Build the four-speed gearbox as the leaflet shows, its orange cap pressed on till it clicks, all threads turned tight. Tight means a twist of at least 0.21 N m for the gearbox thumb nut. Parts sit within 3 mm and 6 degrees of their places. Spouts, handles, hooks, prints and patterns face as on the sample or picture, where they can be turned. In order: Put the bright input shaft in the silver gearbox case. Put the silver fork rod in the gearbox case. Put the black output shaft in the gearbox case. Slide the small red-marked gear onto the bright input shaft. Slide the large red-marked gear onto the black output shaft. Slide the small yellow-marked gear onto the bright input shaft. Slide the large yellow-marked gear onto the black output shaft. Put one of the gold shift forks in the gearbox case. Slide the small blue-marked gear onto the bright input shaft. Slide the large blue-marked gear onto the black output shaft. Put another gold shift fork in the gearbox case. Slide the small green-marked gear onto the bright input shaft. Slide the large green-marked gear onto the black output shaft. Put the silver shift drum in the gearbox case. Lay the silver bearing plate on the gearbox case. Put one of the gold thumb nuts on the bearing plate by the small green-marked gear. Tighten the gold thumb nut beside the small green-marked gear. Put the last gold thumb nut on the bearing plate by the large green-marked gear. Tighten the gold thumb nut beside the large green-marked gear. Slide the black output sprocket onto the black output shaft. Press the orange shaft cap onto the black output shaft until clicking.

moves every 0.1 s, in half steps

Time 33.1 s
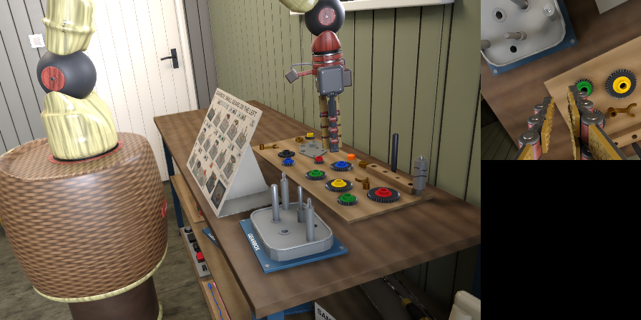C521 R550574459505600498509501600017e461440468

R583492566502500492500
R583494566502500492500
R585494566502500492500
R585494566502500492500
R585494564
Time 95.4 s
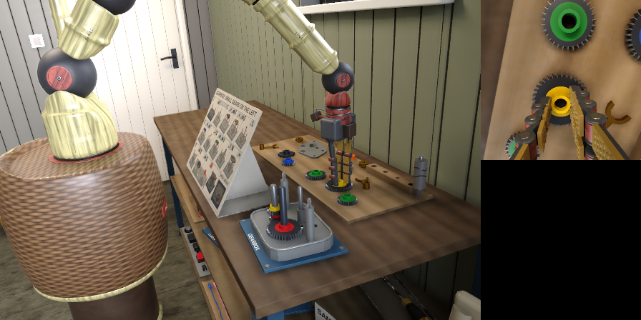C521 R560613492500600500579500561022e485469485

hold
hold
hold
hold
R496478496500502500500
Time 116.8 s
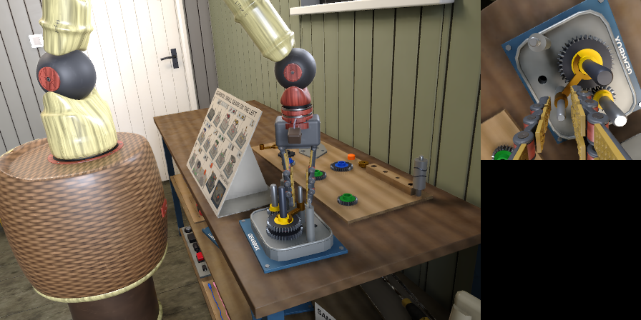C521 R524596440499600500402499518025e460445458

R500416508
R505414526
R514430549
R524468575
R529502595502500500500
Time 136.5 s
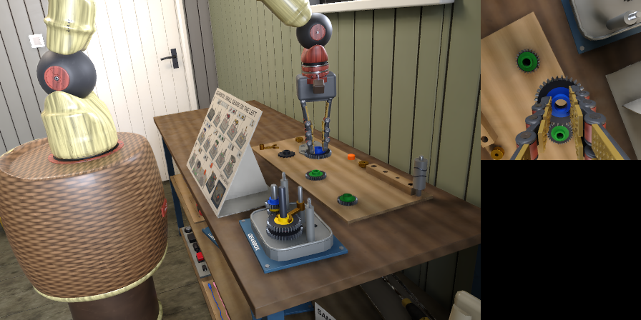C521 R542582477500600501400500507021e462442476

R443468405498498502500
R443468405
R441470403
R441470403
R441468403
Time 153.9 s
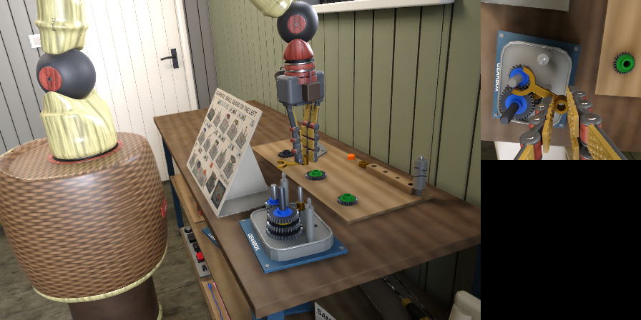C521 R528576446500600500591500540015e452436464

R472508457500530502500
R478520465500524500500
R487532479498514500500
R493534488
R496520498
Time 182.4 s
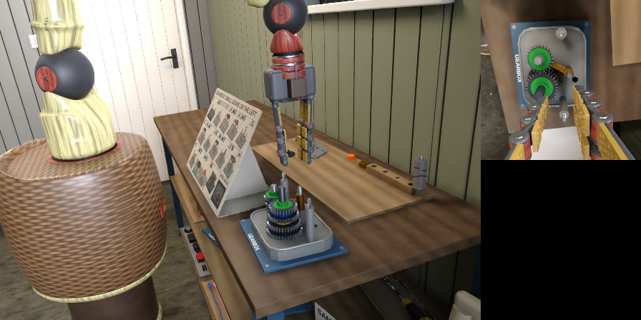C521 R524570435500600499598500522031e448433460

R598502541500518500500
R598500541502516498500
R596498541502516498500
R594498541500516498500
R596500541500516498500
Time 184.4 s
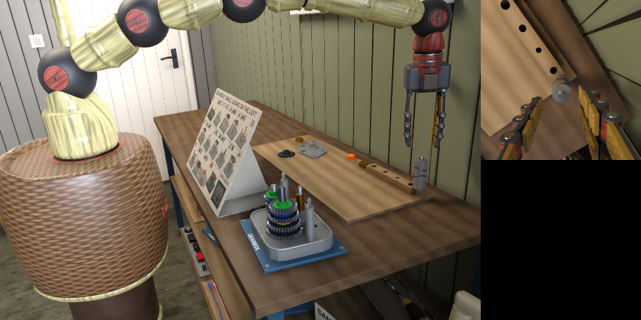C521 R605582468500600499597500476045e501489472

hold
hold
R494496498
R494496496
hold
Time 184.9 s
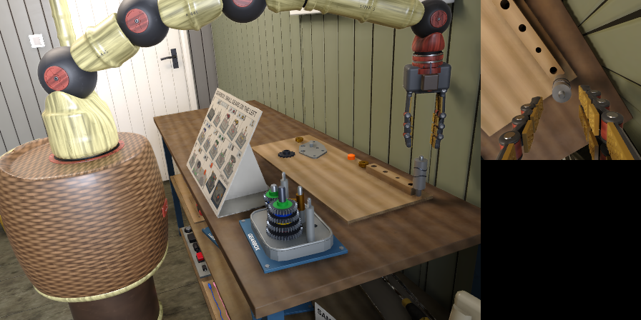C521 R605582468500600499597500476045e501489472

hold
hold
R496510500502500500500
R498522498502500502500
R498530498
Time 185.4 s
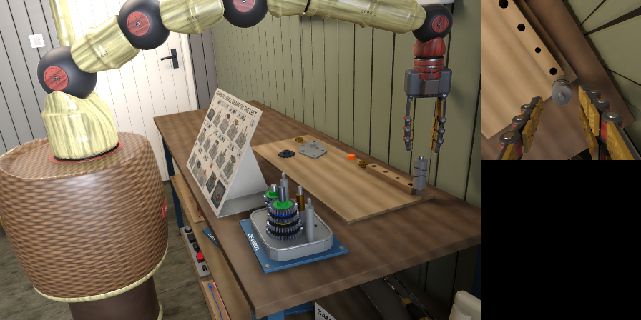C521 R605585468499600500597501476045e502492472

R498528498
R496524500
R494524498
R494522498
R496520498
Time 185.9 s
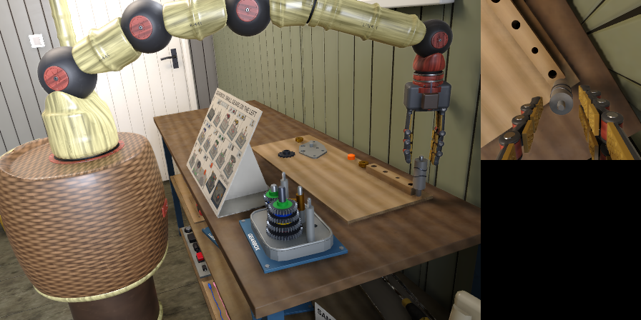C521 R605593468499600500597501476045e503496472

R496510500
R496502500
hold
R494496498500500500472
hold
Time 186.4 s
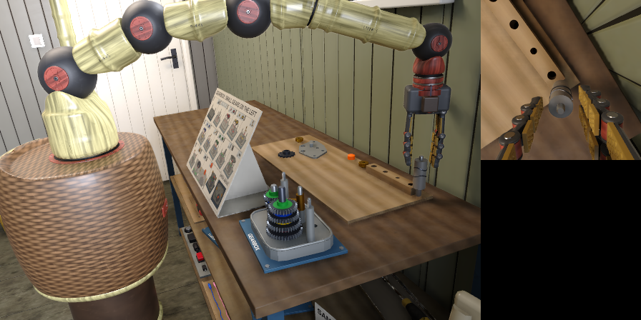C521 R605594468499600500597501476045e503497472

hold
hold
hold
hold
hold
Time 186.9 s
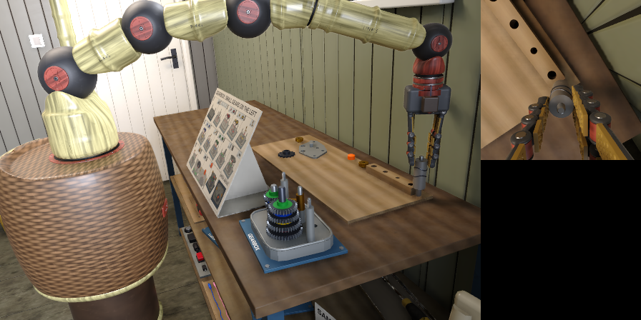C521 R605594468499600500597501476029e503497472

hold
hold
hold
hold
hold
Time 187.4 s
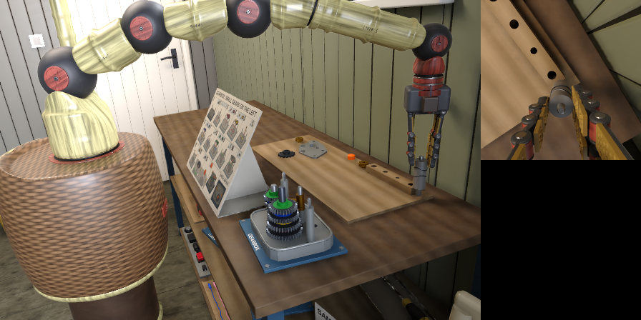C521 R605594468499600500597501476028e503497472

R496478500
R496460500
R496442498500496498500
R492434496500492498500
R482432493500482500500
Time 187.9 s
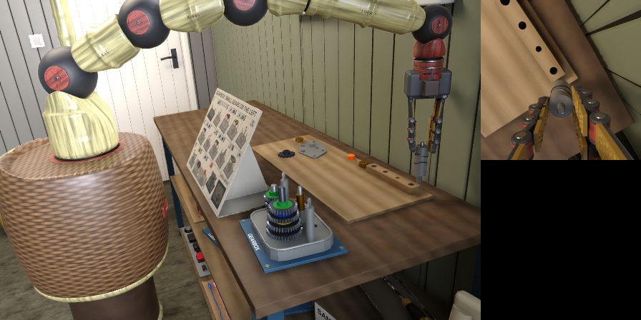C521 R605583468500600500598500480028e501491472

R469436487500470500500
R449454476500464500500
R430472467500464500500
R416488462500464502500
R412494460500464502500
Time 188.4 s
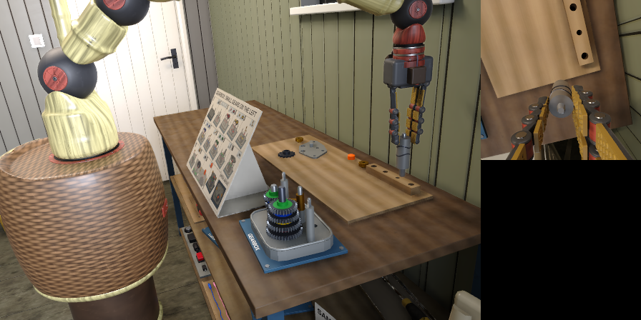C521 R588576460500600500599500514028e491469469

R410498460500464502500
R412498460500464502500
R412496458500464502500
R410496460500464502500
R410496460498464500500
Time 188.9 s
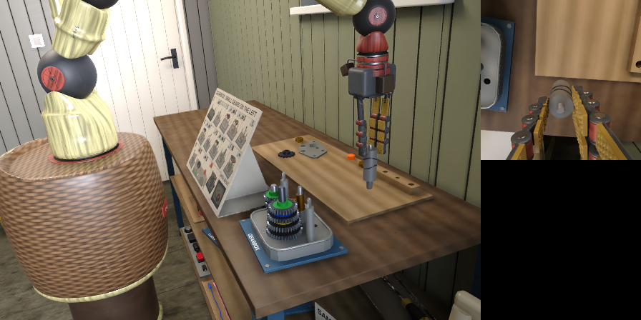C521 R565577449500600501589500546028e476453464

R412496460498464500500
R412496460500464502500
R412496460500464502500
R412496460498464502500
R414500462498466502500
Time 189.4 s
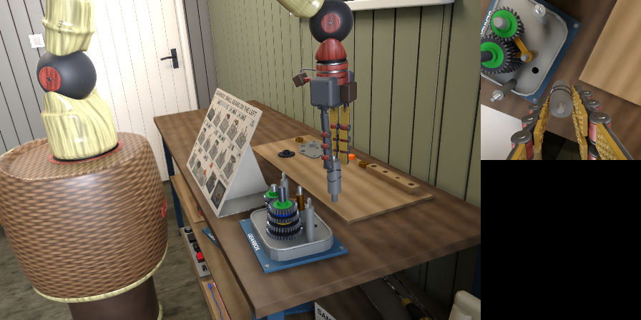C521 R541577438500600500568500573028e462442459

R424514468500470502500
R441528475500474502500
R465536486500484502500
R486534493
R494518498
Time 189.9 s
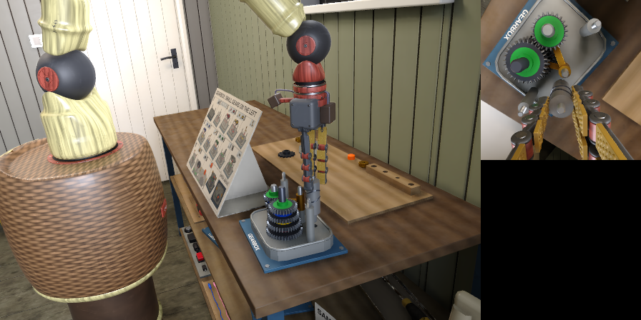C521 R530586433499600501556500583028e458442456

R496502502
hold
hold
hold
hold
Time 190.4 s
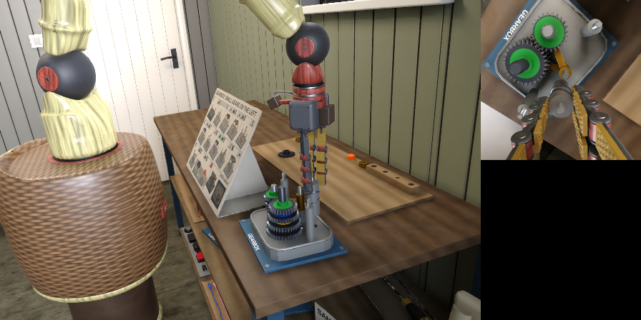C521 R530586434499600500556500583028e459442456

R500496502
R500496504
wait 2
R498494500
hold
R498496500
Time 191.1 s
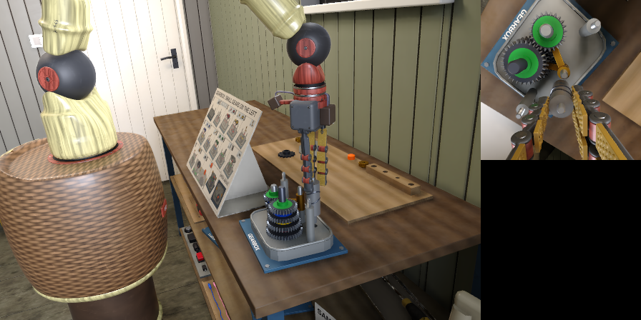C521 R530586434499600500556500583028e459443456

R498502498
R498506498498498500500
R498506498
R500504500
R498504500
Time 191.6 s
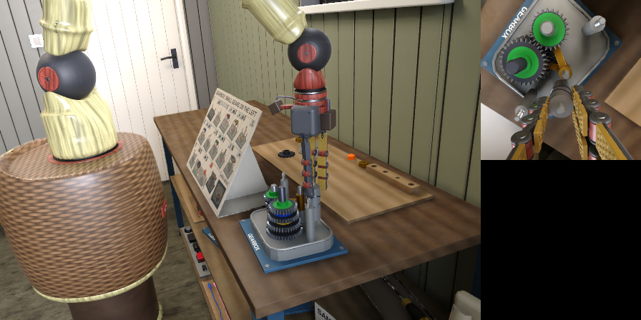C521 R531589434499600500555501583028e460444456

R498506500
R498508500
R498508500
R498506500
R498506500
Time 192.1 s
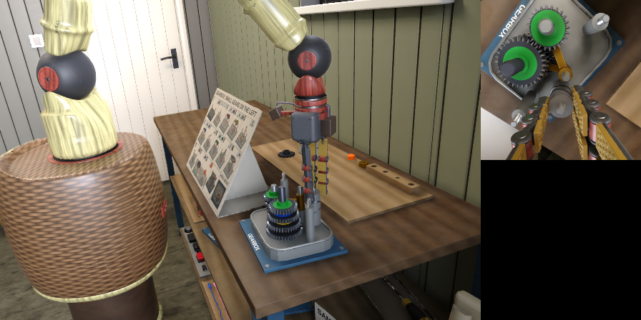C521 R531592433499600500555501583028e462446455

R498506500
R496508502
R496506502
R498504500
R498502500
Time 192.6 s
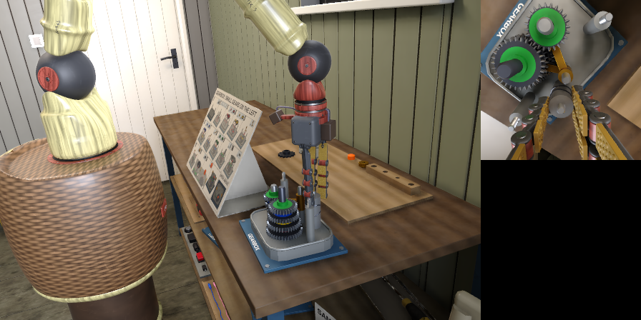C521 R531594433499600500555501583028e463447455

hold
R498496500
hold
hold
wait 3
R498498500500500500510
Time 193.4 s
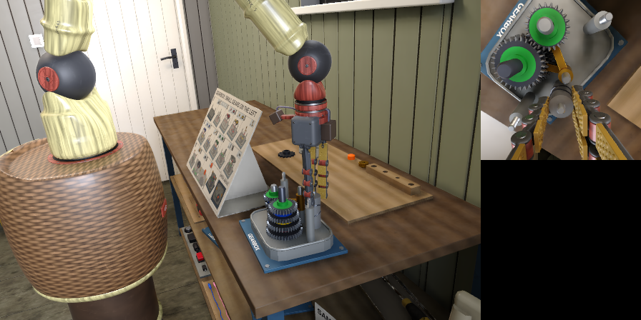C521 R531594433499600500555501583028e463447455

R498498500500500500509
hold
hold
hold
R496496502
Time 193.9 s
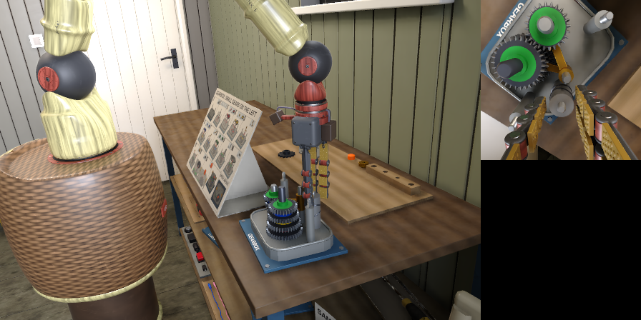C521 R531594433499600500555501583037e463447455

R496484502
R498466502
R500446508500492498500
R499434520500476500500
R504440540500466500500
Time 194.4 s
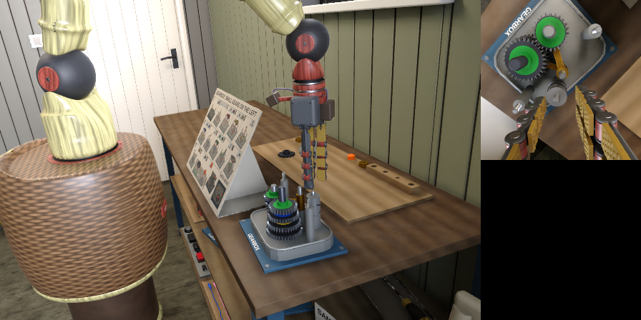C521 R531582436500600500545500589037e458441457

R509464564500464500500
R514488585500464500500
R517500597500462502500
R517504601500462500491
R517504601502464500500
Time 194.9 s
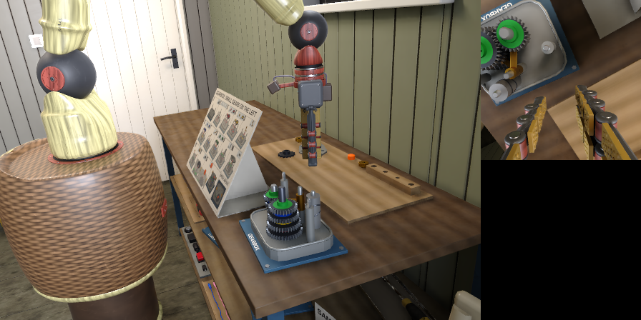C521 R536581460500600499512501599037e458440468

R515504601502464500500
R515504601502464500500
R515506601502462500500
R517504599502462498500
R517504599502464498500
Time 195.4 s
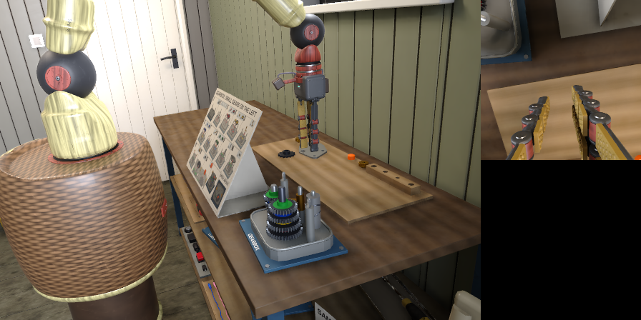C521 R540583488500600499477501597028e462442481

R517504599502464500500
R519504599502464500500
R517504599502462500500
R515504599502462500500
R517504599502464498500
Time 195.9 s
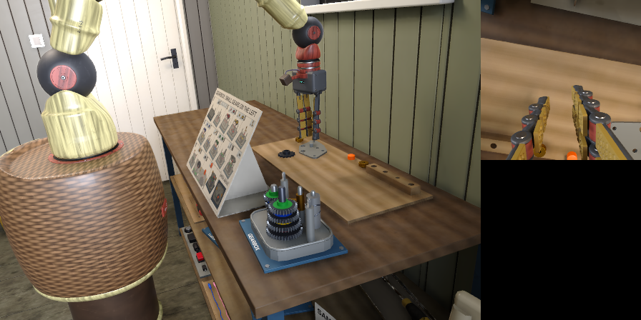C521 R545585516499600499445501584028e467447494

R517504599502464498500
R517502599502464500500
R515504599502464500500
R517504599502462498500
R517504597502462498500
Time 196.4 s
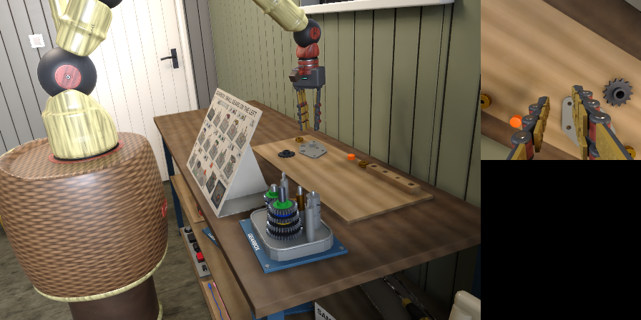C521 R551587544500600499420501560028e471455508

R515504597502464500500
R515504599502464500500
R515504599502462500500
R517506595502462498500
R514512589502464498500
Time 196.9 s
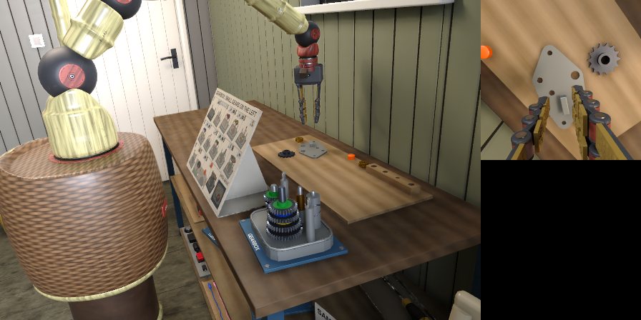C521 R556590571500600499404500528028e475467523

R512530572502472498500
R506554546502484500500
R503564520502494500500
R500554504
R498532498
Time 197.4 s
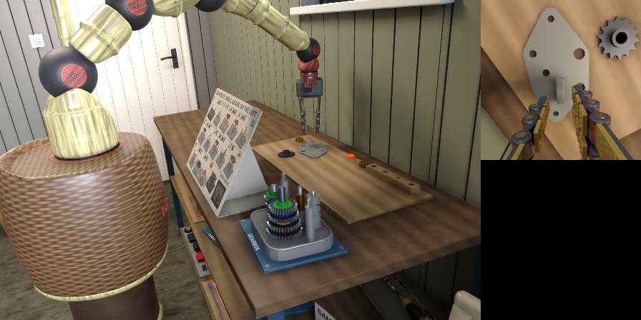C521 R557604580500600499402500518028e479481530

R496512496
hold
hold
hold
hold
R498494496
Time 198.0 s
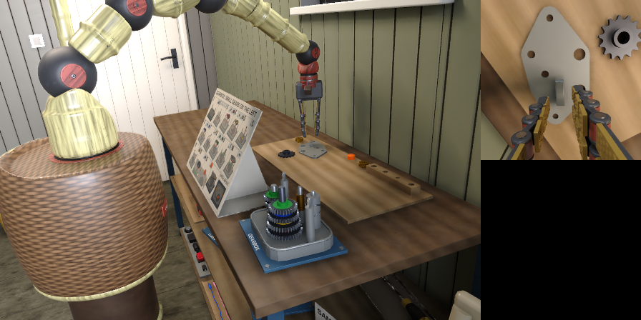C521 R557605580500600500402500518028e480482530

R498494494
hold
hold
hold
R498510498
R498524498
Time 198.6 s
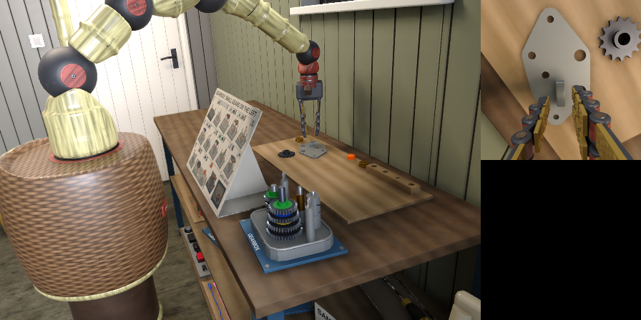C521 R557606579500600500402500518028e480482530

R498530498
R498526500
R498524498
R498520498
R498510496
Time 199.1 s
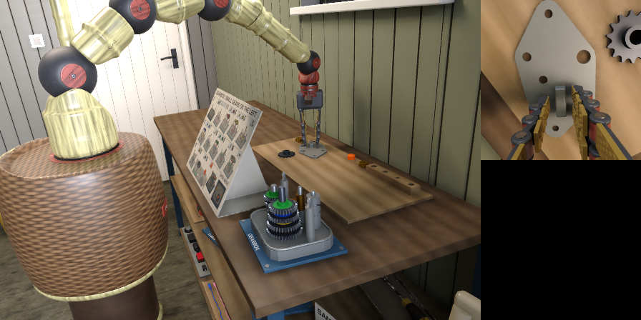C521 R557614579500600500402500518028e482487531

R496502496
hold
R496496498502500500472
hold
hold
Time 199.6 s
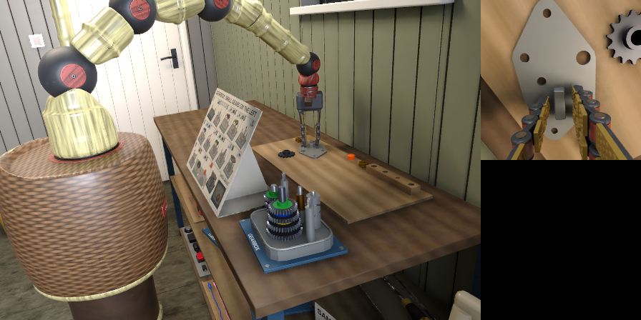C521 R557615579500600500402500518028e482487531

hold
hold
hold
hold
hold
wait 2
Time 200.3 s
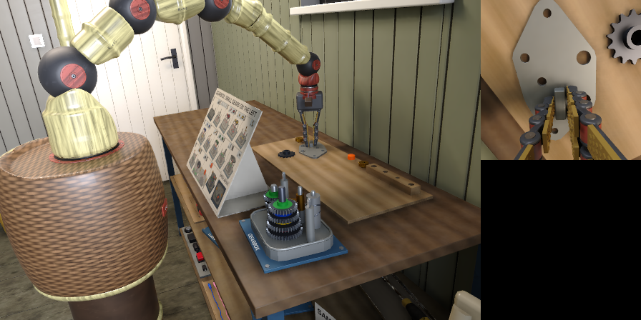C521 R557615579500600500402500518013e482488531

hold
hold
hold
hold
hold
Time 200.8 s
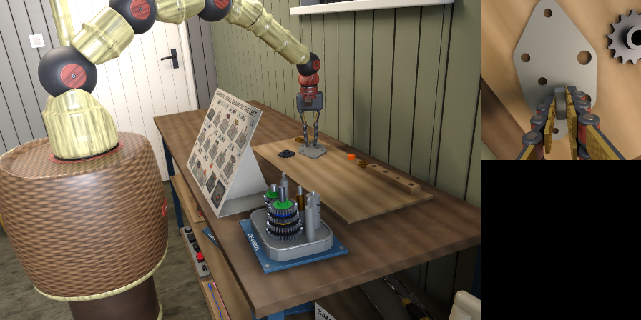C521 R557615579500600500402500518012e482487531

hold
R498476496500498500500
R497456488
R496436466500494500500
R491432438500492500500
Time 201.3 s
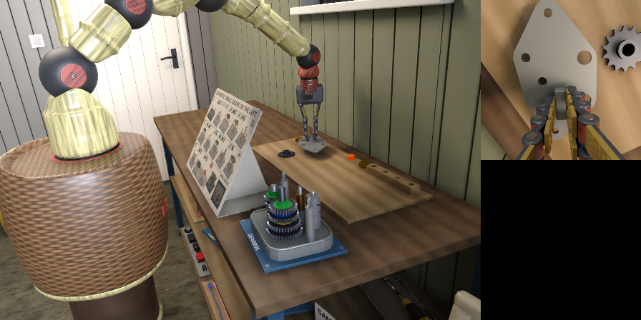C521 R557606575500600501401500515012e480481529

R490444414500492500500
R487460403498492500500
R487472397498492502500
R487470397498492500500
R487470397498492500500
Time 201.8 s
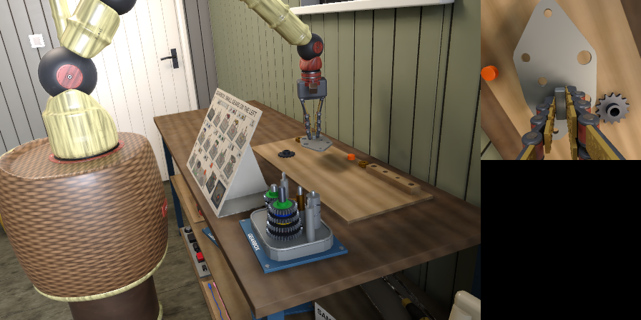C521 R554597548501600501400500507012e476465514

R485470397498492500500
R483470397498492502500
R481470397498492502500
R479470397498492500500
R477470397498492500500
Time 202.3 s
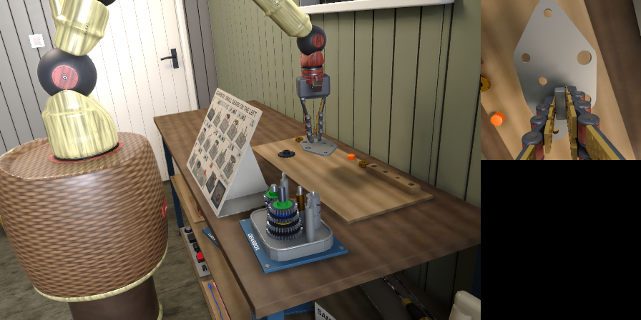C521 R549590521500600501400500500012e471453499

R473470399498492500500
R471468399498492500500
R467468399498492500500
R465470402500492502500
R461470404500490502500
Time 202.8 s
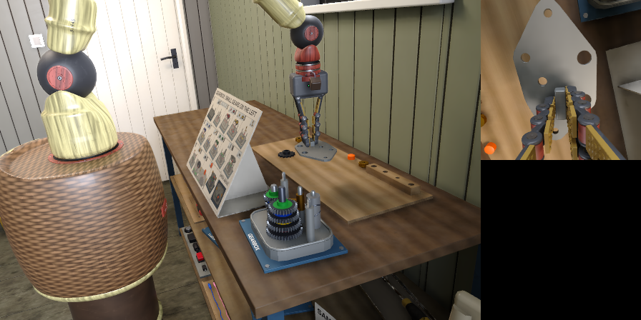C521 R541583494500600502400500492012e463444485

R459470404498492500500
R457470404498492500500
R455470406498492502500
R453472406498492502500
R451472406498492500500
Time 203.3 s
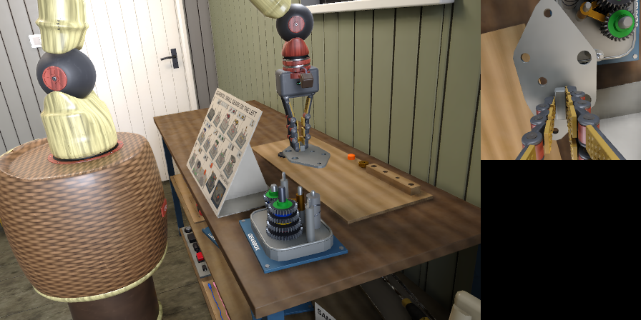C521 R529576469500600502401500484012e453436473

R451472406498492500500
R453472406498492502500
R456488414498492502500
R462506426498494500500
R476524453498496500500
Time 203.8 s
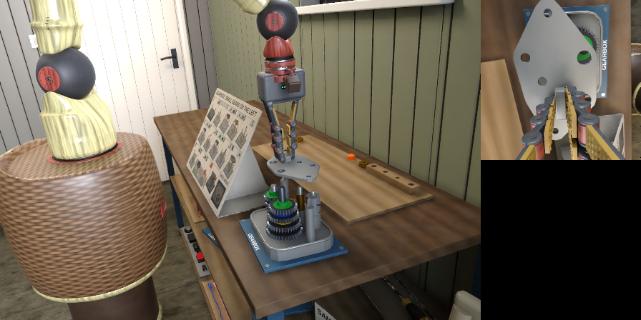C521 R518574446500600502403500477012e444432464

R489530481
R498522496
hold
hold
hold
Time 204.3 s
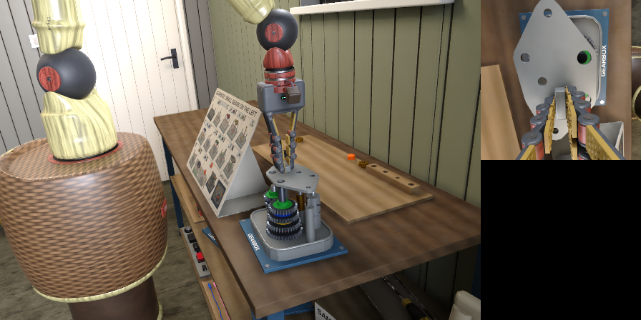C521 R517579445499600501403500477012e447433463

hold
hold
hold
R498496502
R498496502
